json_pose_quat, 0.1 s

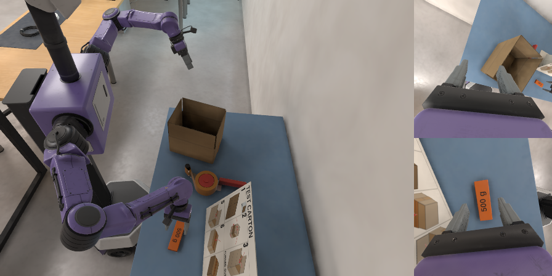R 394 -407 78, -10 -30 -95, -95 31 0, 66. L 493 313 357, 42 -19 -89, 0 -98 21, 66. Base. Camera 415 -776 1054, 12 64 -76, 99 -11 6
{"right": {"position": [0.394, -0.407, 0.078], "rotation": [0.130, 0.581, -0.798, 0.096], "gripper": 0.066}, "left": {"position": [0.493, 0.313, 0.357], "rotation": [0.102, 0.971, 0.024, 0.215], "gripper": 0.066}, "base": [0.000, 0.000, 0.000]}

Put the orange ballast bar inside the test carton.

{"right": {"position": [0.393, -0.411, 0.077], "rotation": [0.136, 0.576, -0.800, 0.097]}, "left": {"position": [0.493, 0.311, 0.356], "rotation": [0.110, 0.970, 0.025, 0.216]}}
